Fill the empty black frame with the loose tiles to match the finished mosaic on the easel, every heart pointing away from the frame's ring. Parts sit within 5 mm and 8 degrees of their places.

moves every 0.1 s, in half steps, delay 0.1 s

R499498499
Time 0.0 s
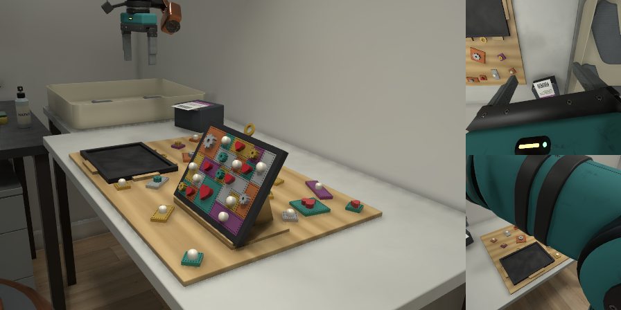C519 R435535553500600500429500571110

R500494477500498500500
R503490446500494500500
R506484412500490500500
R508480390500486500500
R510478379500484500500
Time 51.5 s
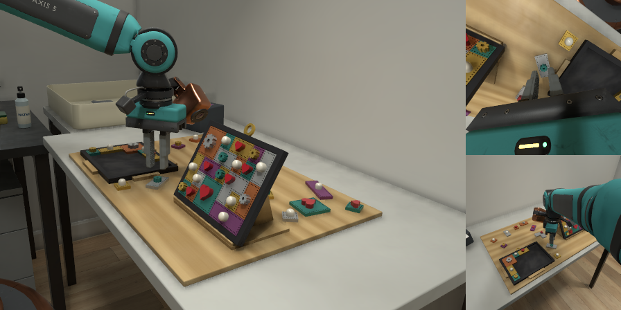C519 R462577454500600500404500529019

hold
R498508501500500500510
R498520501
R498530501
R498530501
R498526501
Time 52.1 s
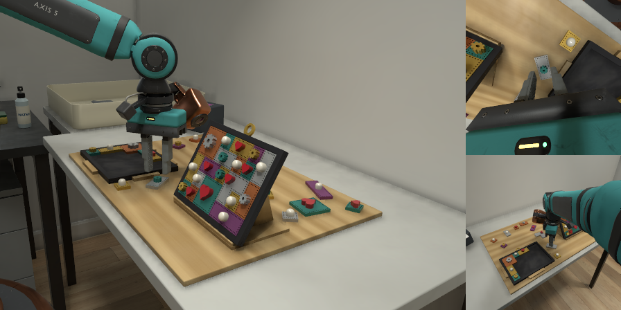C519 R462581454500600500404500529029

R498518501
R498510501
hold
hold
hold
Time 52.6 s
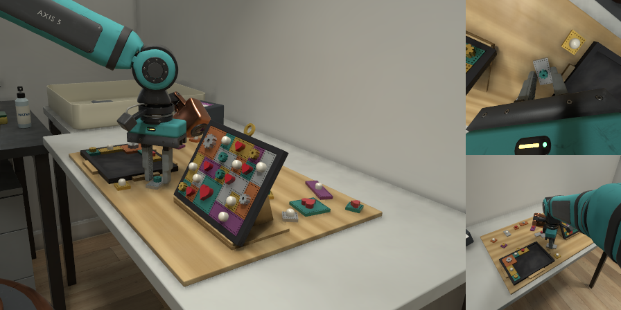C519 R462585454500600500404500529029

R498496499501500498470
hold
R498498499500500500500
hold
hold
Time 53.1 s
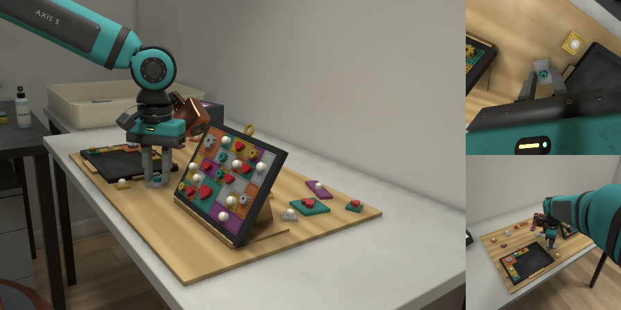C519 R462585454500600500404500529016

hold
R498494501
R498478501
R496458501500498500500
R493440511500490500500
R486434523500478500500
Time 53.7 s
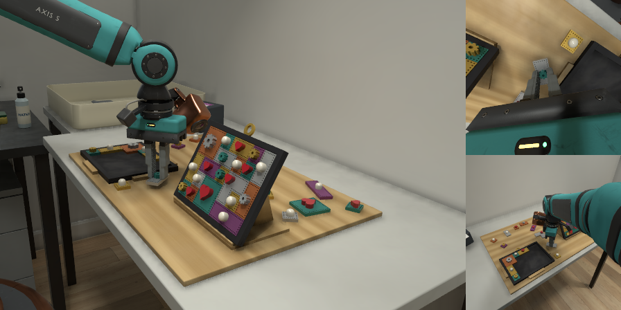C519 R462580454500600500404500529015

R474436549500462500500
R461442571500452500500
R451456587500444500500
R449468594502442500500
R448482597502442500500
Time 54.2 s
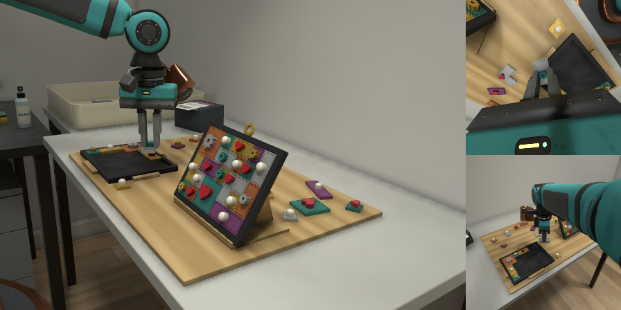C519 R455567468501600499400500494015

R448496597502444502500
R452512592502446502500
R458526581502450501500
R470540557502462501500
R481546533502474501500
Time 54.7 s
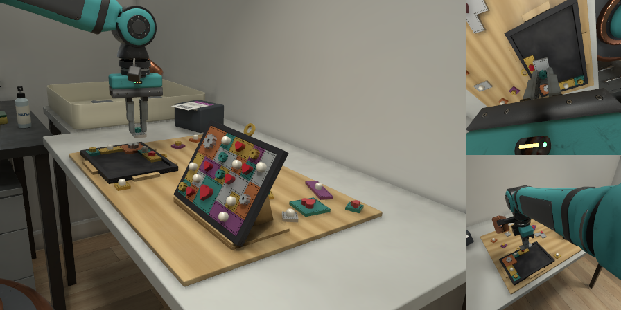C519 R444569489501600499412500452015

R492542514
R495532504
R497524501
R498518499
R498512499
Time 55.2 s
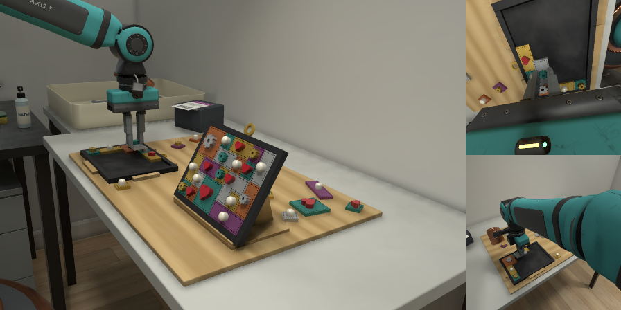C519 R442578492500600500416500445015

R498508499
R498504499
R498502499500498500500
hold
hold
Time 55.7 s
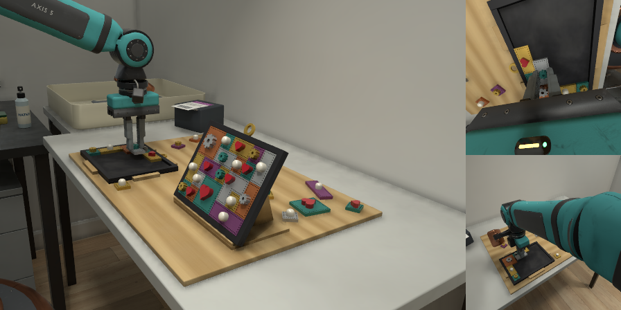C519 R442580492500600500417500445015

hold
R501504498
R501512498
R499514497
R498512499
R501508503
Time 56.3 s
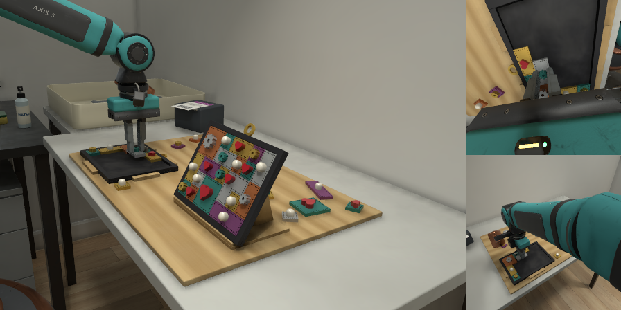C519 R443582492500600500417500445015

R501506506
hold
R499500502
hold
hold
R499500502500500500510
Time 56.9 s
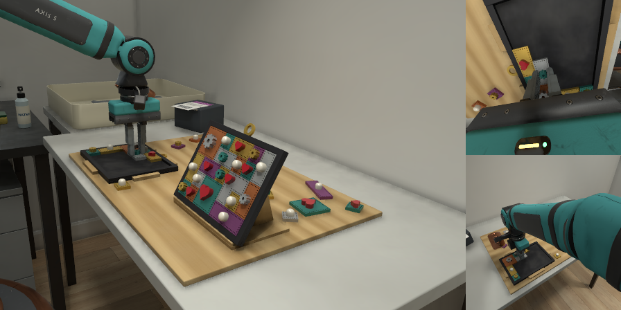C519 R443583493500600500417500445015

R499500502500500500504
R498498499
hold
R498498499
hold
hold
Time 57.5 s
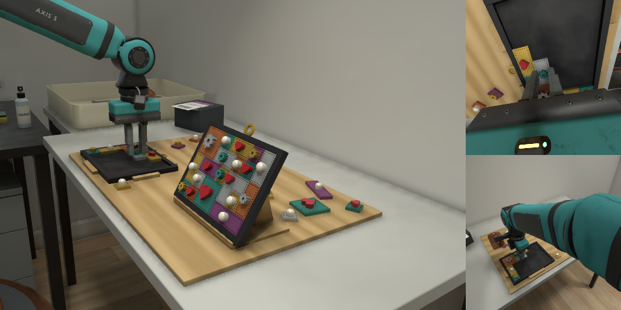C519 R443584493500600500417500445019

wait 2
R498478499
R500458500
R506440509501510498500
R516438523501524498500
R533442545500540500500
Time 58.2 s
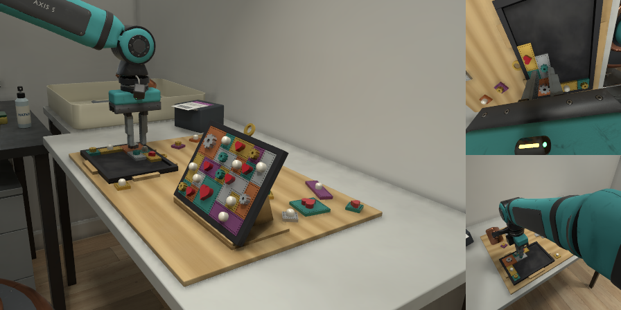C519 R444574495501600500413501450019

R549452563500552500500
R561466576500560500500
R564476580500562500500
R565484582502562501500
R566492581502562500500
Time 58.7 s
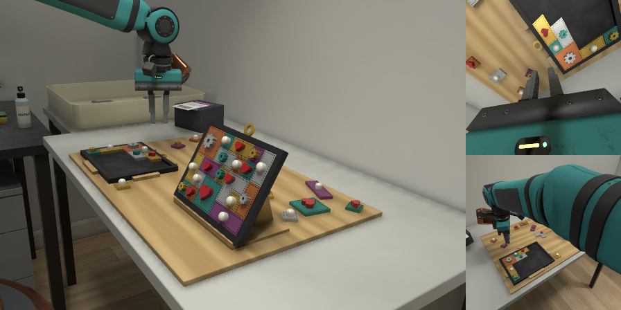C519 R458567512500600500400500495019

R565500584502562500500
R562510583500560498500
R558522576500558498500
R552532565500554498500
R536540547502542499500
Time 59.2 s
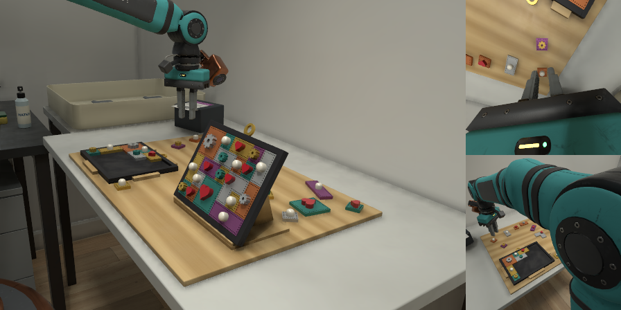C519 R473570530500600499409500542019

R521542528502528499500
R508530511
R501516502
hold
R497500499
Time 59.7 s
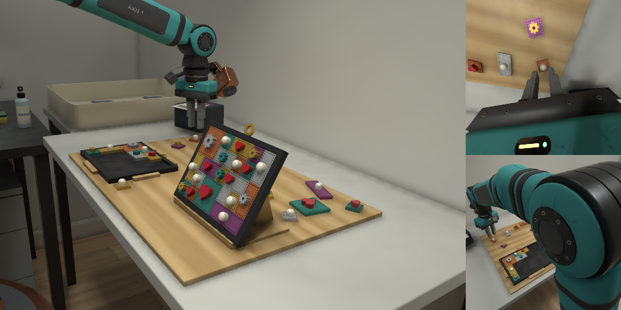C519 R476577534500600500415500553019

hold
hold
R499508498500500500508
R499518498
R499528498
R498528501
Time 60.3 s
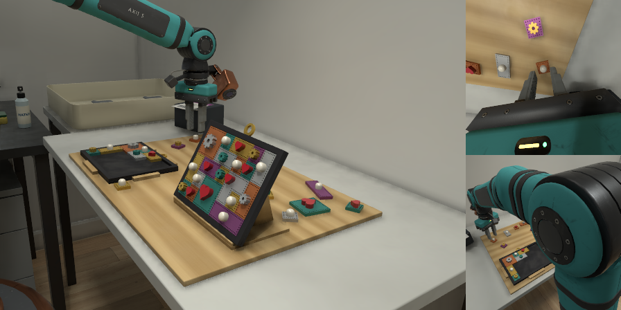C519 R476580534500600500415500553027

R498524501
R497516499
R499508498
hold
hold
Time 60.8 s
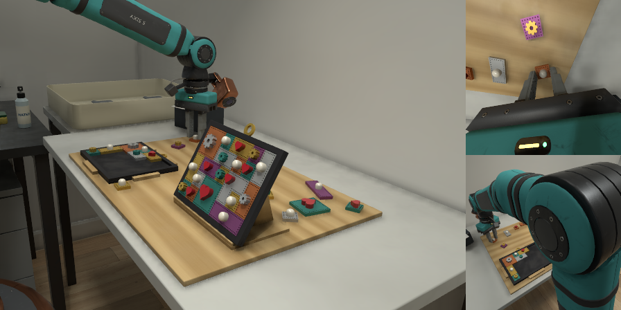C519 R476584534500600500415500553027

hold
R497496499500500500472
hold
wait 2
R499496498
R499478498
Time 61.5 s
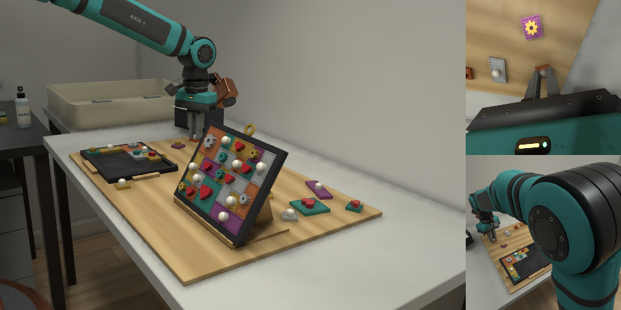C519 R476584534500600500415500553013

R498458497500502500500
R492440486500504500500
R482436471500510500500
R469438444500514500500
R457446421500520500500
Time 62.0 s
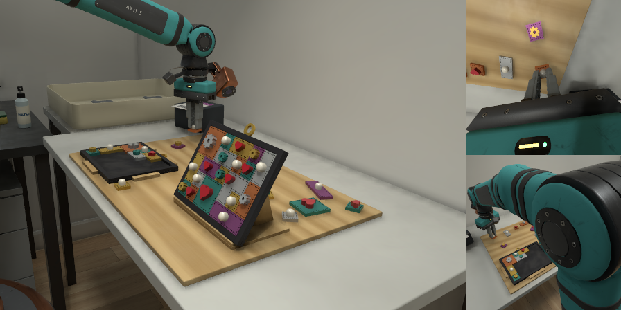C519 R474574531500600500418500557012

R448460407500522500500
R445472401500522500500
R445480400499522498500
R445486397497522500500
R445494397499522501500
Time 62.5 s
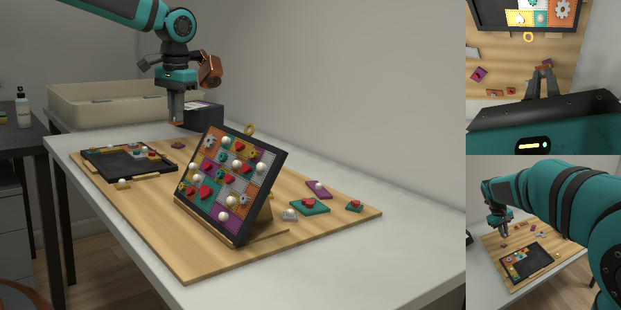C519 R462566509501600501429500570012

R446504398499522501500
R448516405500522500500
R451526415498520499500
R465538437498516499500
R478544462497510500500
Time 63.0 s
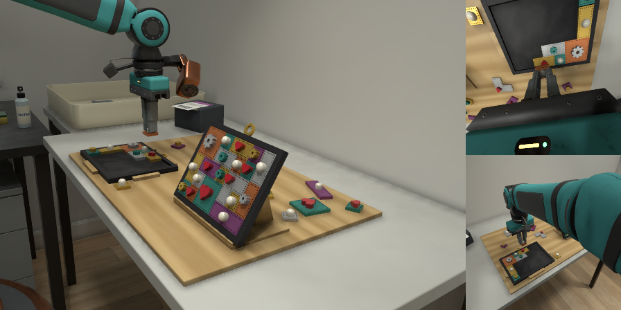C519 R450570487500600501442500582012

R490540483
R496532495
R498522499
R498518499
R498512499
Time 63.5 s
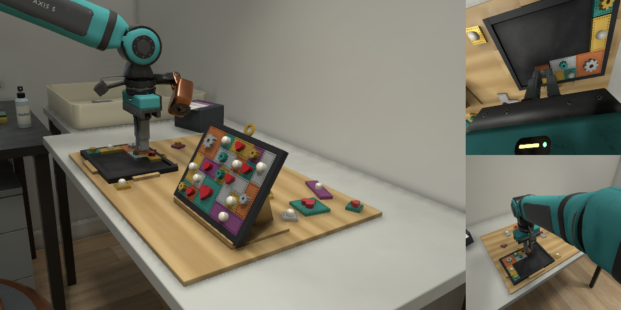C519 R448578483500600500445500583012

R498508499
hold
hold
hold
R500504500
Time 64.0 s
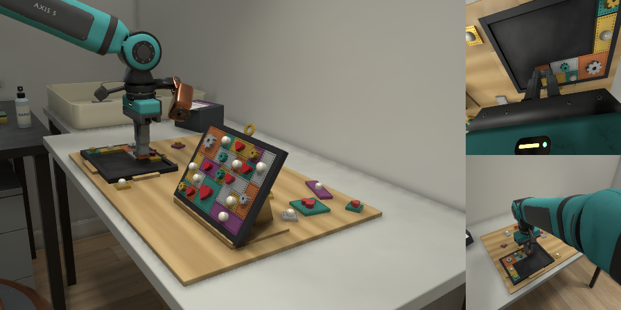C519 R448580483500600500445500583012

R500510500
R497512501
R497510501
R498508503
R500506507
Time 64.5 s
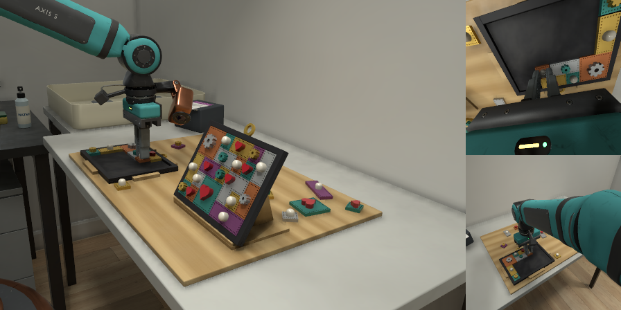C519 R448582484500600500445500583012

hold
R499500502
hold
hold
R500500500501500498510
R500500500501498498505
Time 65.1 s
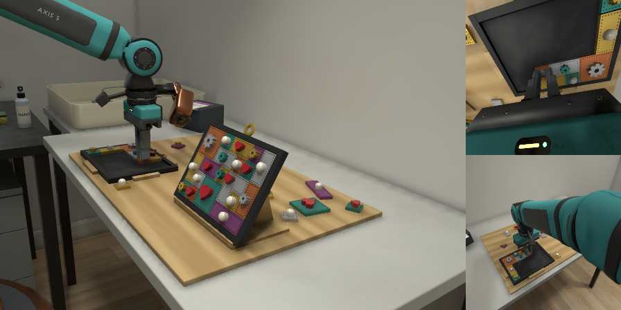C519 R449583484500600500445500583018

hold
R498498499500500500500
hold
hold
R497478501
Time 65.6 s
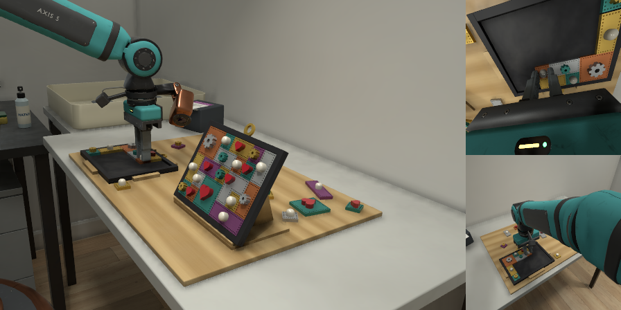C519 R449583484500600500444500583017

R500458500
R511440498500508500500
R529436496500518500500
R556442494500530500500
R581452493500538500500
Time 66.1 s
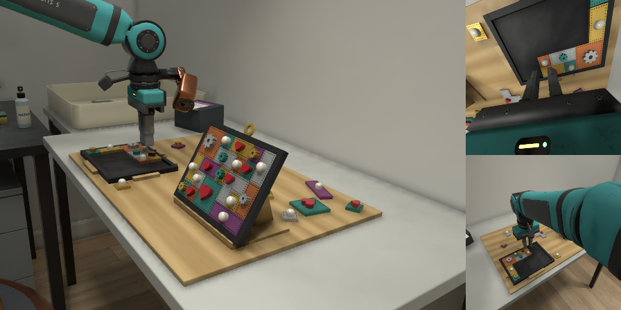C519 R454571484500600500453500588017

R599466489500544500500
R605476490500544500500
R607486488500544500500
R607492489500544500500
R607500487500544500500
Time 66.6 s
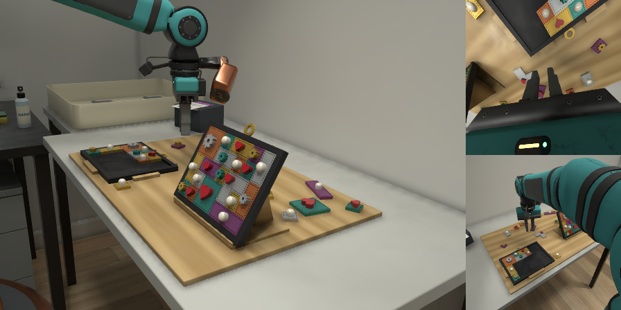C519 R478566482499600501487499599017

R604508490498544498500
R599522490498542498500
R586532491500540498500
R560542493500530500500
R534542497500520498500
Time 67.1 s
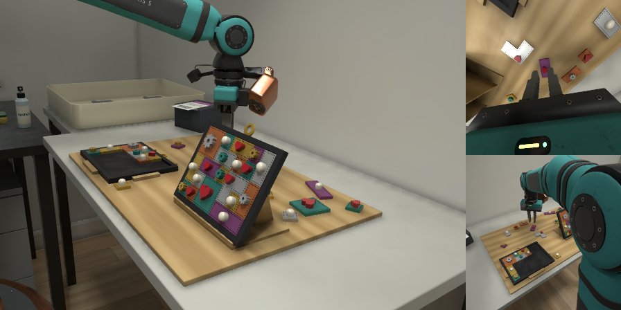C519 R500572479499600500520500598017

R512532500
R502516500500504498500
hold
hold
hold
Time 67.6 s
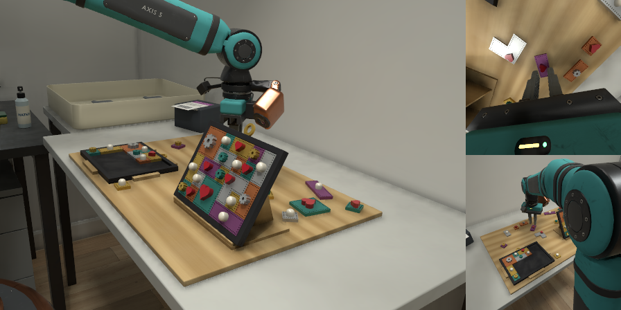C519 R502577479500600500524500597017

R498506500500500500511
R500516500
R500526500
R500528498
R498522499
R498516499
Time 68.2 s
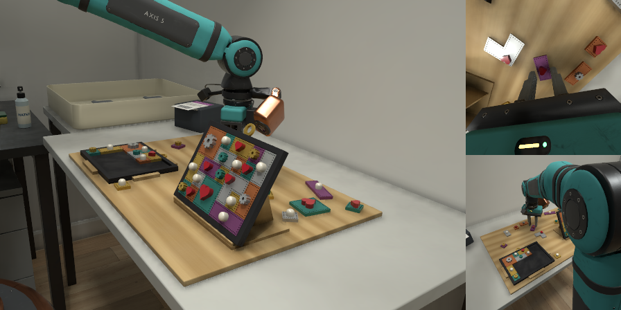C519 R503582479500600500524500597028

R496508501
hold
hold
hold
R498496500500500500471
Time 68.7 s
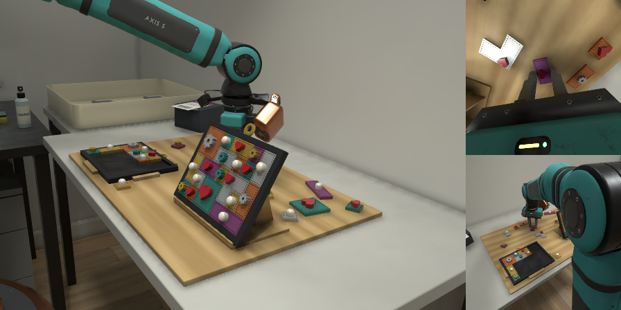C519 R502584479500600500524500597028

hold
hold
hold
R498494499
R498478499
R496460499500498500500
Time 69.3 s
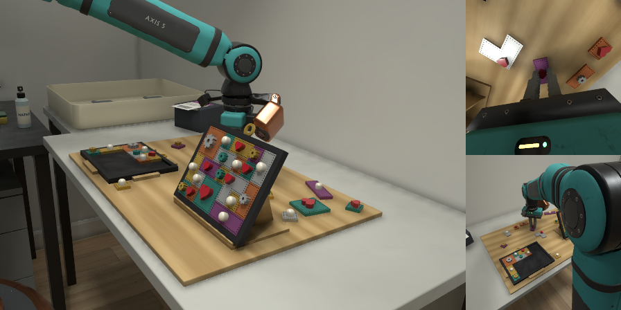C519 R503584479500600500524500597015

R488446503500486500500
R477446506500470500500
R457450509500452500500
R439456512500436500500
R425462515500428500500
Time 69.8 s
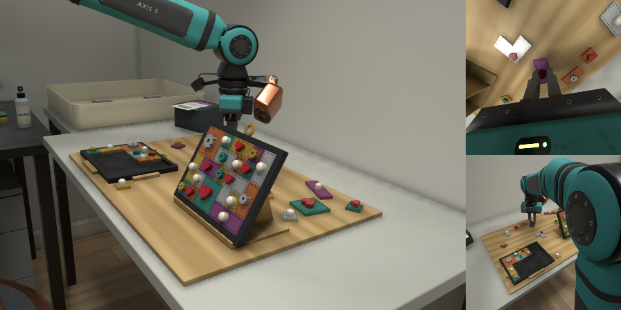C519 R497573480500600500502500600015

R421470517500424500500
R420478517500424500500
R418480517502426501500
R417484516502426501500
R415486517502426501500
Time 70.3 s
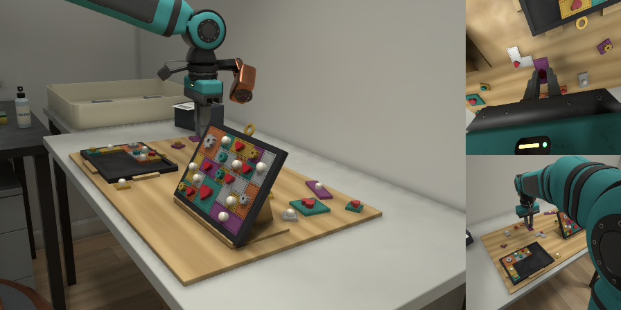C519 R479567484500600500444500583015

R417490517500424500500
R417492519500424500500
R417494517500426500500
R417496517501426502500
R416500517501426502500
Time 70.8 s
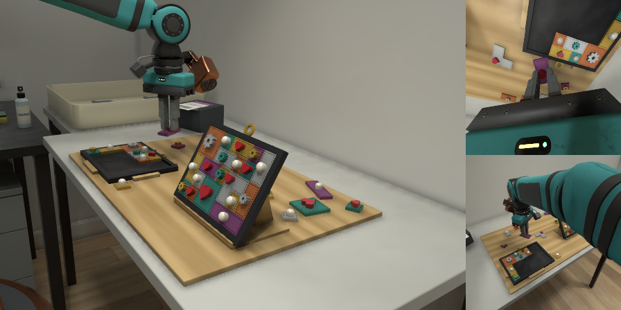C519 R460566488501600500406501535015

R415502517501424502500
R417506516500426500500
R419512515500426500500
R426520516502428500500
R436528513502434502500
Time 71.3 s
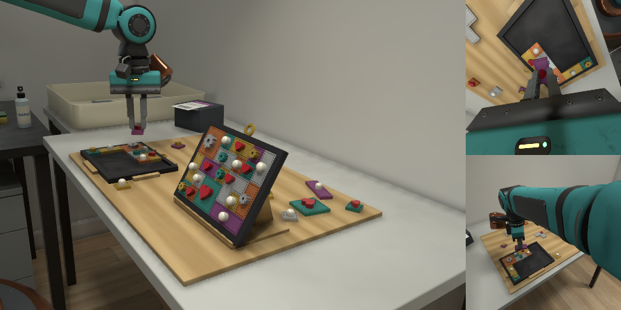C519 R441568492501600499403501474015

R454532510501450503500
R471534506499468502500
R487532502500484500500
R494528499
R498522499
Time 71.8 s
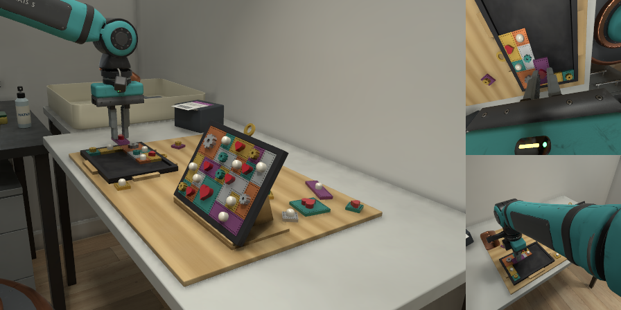C519 R433576494500600500416500445015

R498518499
R498514499
R498508499
R500504500
hold
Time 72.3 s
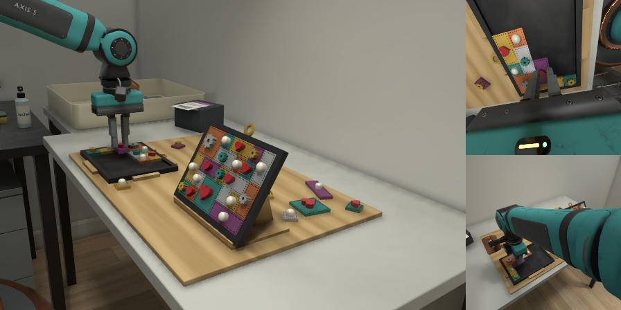C519 R433580494500600500416500445015

hold
R498498499
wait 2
R498502499
R498506499
R498510499
R498510499
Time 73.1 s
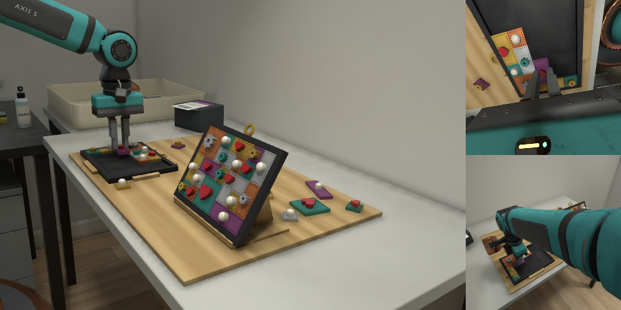C519 R433581494500600500416500445015

R499508502
R501506506
R501504506
hold
hold
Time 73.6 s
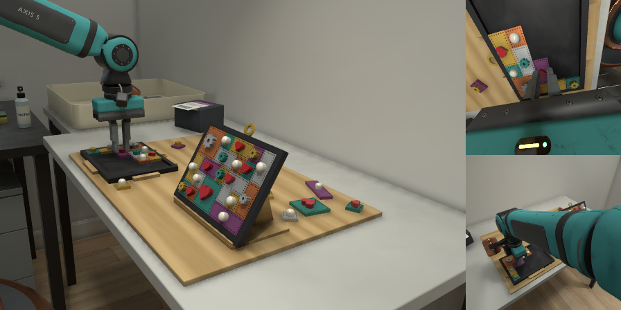C519 R433583495500600500416500445015

R497500501501500498510
R497500501500500500503
hold
hold
hold
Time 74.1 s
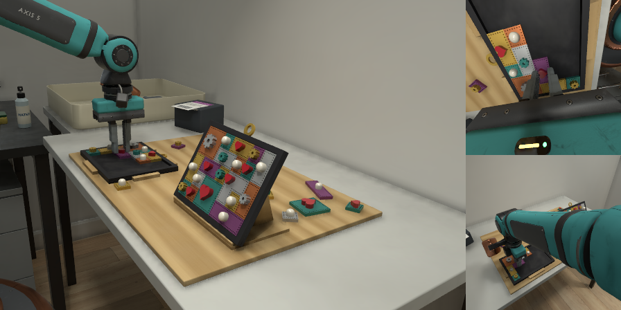C519 R433583495500600500416500445018

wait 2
R499478497
R500458500
R508440506501504498500
R519436515501508498500
R541440529500516500500
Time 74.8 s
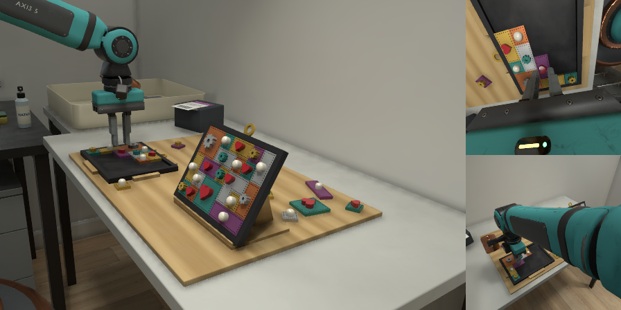C519 R434575496500600500416500446018

R559450542500522500500
R576466552500524500500
R581478557500524500500
R583492558500526500500
R582504558500526500500
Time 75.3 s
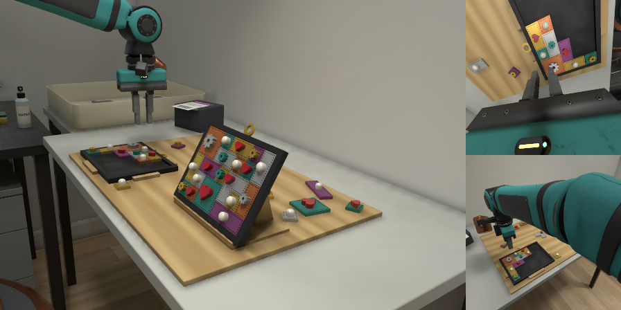C519 R449566507500600500408500462018

R576522553500524500500
R565534545503522499500
R543544531502516499500
R523544516500510498500
R507532506
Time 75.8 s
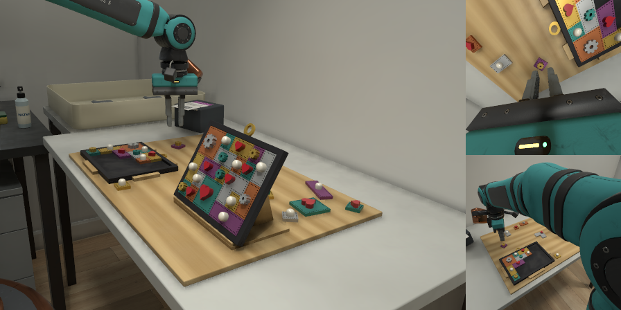C519 R465573518500600500402500479018

R502516500500502500500
R498504500
hold
R498498500
hold
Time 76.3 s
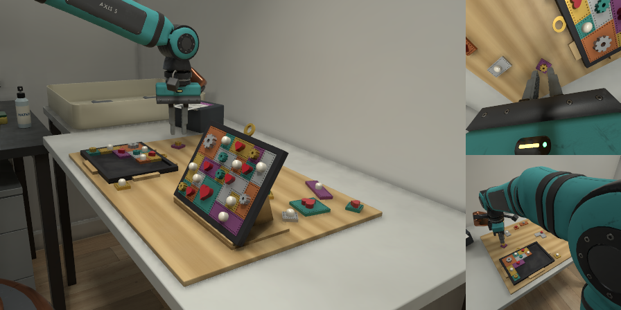C519 R465577518500600500402500480018

hold
R498508500500500498512
R498518502
R496526501
R496528499
R496524499
R498518500
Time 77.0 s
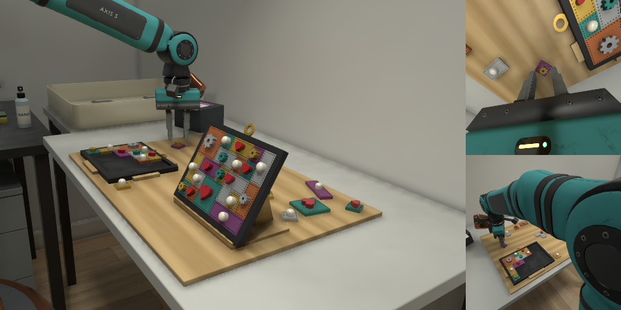C519 R465582518500600500402500480030

hold
hold
hold
R500498500500500500470
hold
hold
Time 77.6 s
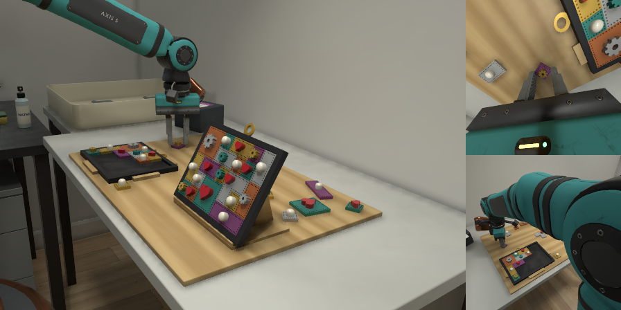C519 R465584518500600500402500480020

hold
R498494498
R498478498
R496458497500502500500
R495438487500506500500
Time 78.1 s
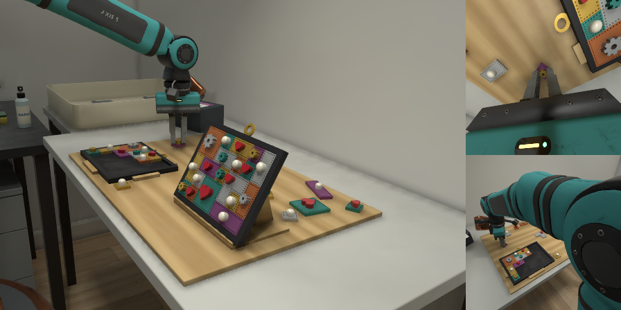C519 R465581518500600500402500481015

R492428470500512500500
R487430437500522500500
R483442408500528500500
R478460386500532500500
R476478382500532500500
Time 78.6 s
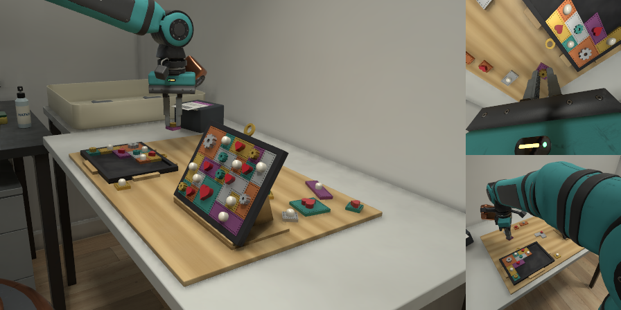C519 R462567503500600501400500498015

R477504386498532500500
R479524399498530500500
R485542427498522500500
R492548457498514500500
R494544481
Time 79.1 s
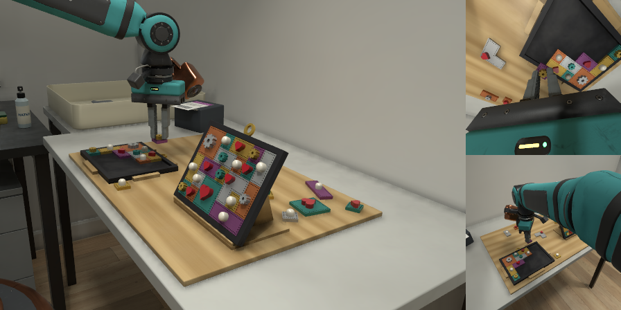C519 R458573482500600501402500519015

R498534492
R497524496
R498518500
R498512500
R498508500
